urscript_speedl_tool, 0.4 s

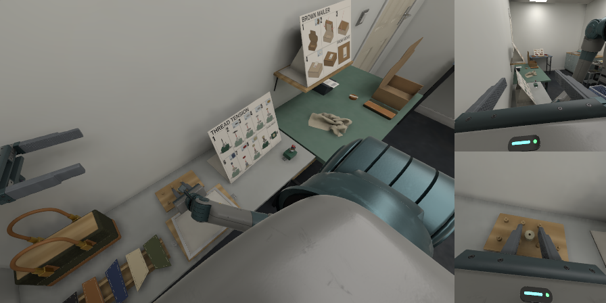R -226 795 385, -54 58 61, 75 0 66, 41. L -355 341 262, 86 7 50, 51 -11 -85, 128. Camera 832, 0 80 60, 100 0 0

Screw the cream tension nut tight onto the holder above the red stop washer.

speedl(in_tool([-0.002, 0.001, 0.002, 0.00, 0.00, 0.00]), a=5) # right
rq_move(172) # right
speedl(in_tool([0.000, 0.000, 0.000, 0.00, 0.00, 0.00]), a=5) # left
rq_move(0) # left
